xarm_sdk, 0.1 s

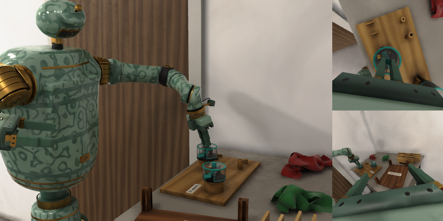R 318 -367 319, 79 57 -20, 58 -81 -4, 110. L 508 301 124, 21 24 -95, 76 -66 0, 14. Base. Camera 891 -1030 544, -37 90 -20, 93 38 -2
right.set_servo_cartesian([318.5, -366.9, 318.6, -169.0, -78.4, 24.6])
right.set_gripper_position(850)
left.set_servo_cartesian([508.1, 301.2, 123.8, 179.8, -18.6, 49.1])
left.set_gripper_position(105)
base.move(0.0, 0.0, 0.0)

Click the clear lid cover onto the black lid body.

right.set_servo_cartesian([318.5, -366.9, 318.5, -168.9, -78.4, 24.6])
left.set_servo_cartesian([508.4, 301.1, 119.4, 179.8, -18.6, 49.1])
left.set_gripper_position(3)
base.move(0.0, 0.1, 0.0)
